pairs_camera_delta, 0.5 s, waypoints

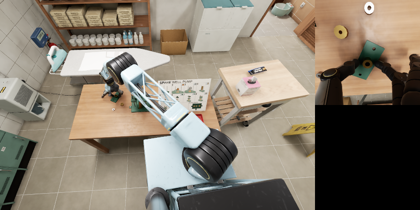R -392 -91 1254, -2 49 87, -100 -6 1, 42, tips 0 -35 176, 30 117 164, 0 30 178, -30 113 167. Base. Camera 1879, 0 -49 -87

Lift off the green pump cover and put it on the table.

position x=+1 y=-18 z=-31 grip=+17 thumb thumb_x=+0 thumb_y=-8 thumb_z=+0 index index_x=+0 index_y=+8 index_z=-7 middle middle_x=+0 middle_y=+12 middle_z=+0 ring ring_x=+0 ring_y=+12 ring_z=-10 | base forward=+0 left=+0 turn_left=+0.0
